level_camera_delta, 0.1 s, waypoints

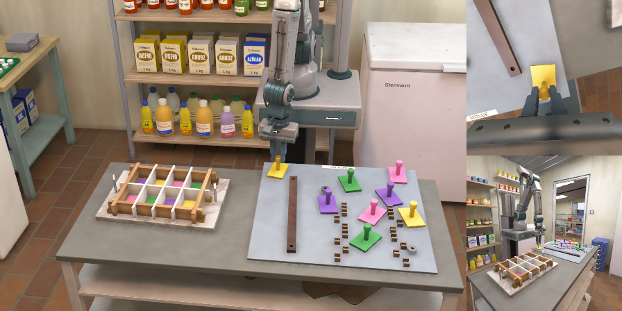R 110 949 1472, 0 100 0, -94 0 33, 18. Base. Camera 1009, -2 54 84, 100 3 0

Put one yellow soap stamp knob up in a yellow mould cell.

R492451495500500500482 B500500500
